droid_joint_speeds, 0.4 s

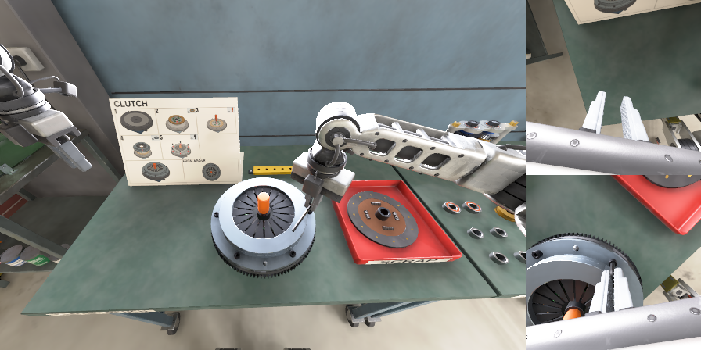R joints 74 38 -76 117 -99 99 115, 373 -118 143, -1 0 -100, -62 -78 1, 5. L joints 85 73 -71 95 -90 104 1, 420 418 233, 0 0 -100, -34 -94 1, 24. Torso joints 470. Base. Head 0 45. Camera 121 0 495, 71 0 -71, 0 -100 0

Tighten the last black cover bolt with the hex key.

[-0.01, -0.03, 0.08, -0.01, 0.01, 0.08, 0.93, 1.00, 0.00, 0.00, 0.00, 0.00, 0.00, 0.00, 0.00, 0.78, 0.000, 0.000, 0.000, 0.000, 0.00, 0.00]
